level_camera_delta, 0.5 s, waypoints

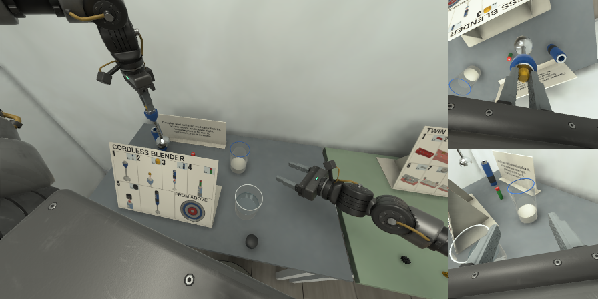R 229 527 334, -67 35 66, 70 0 71, 75. L -260 343 484, -1 100 1, -68 -1 74, 17. Base. Head 22 50. Camera 728, 0 77 64, 100 0 0

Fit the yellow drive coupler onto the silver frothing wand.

R500500500 L706474459500539499484 B500500500 E500500
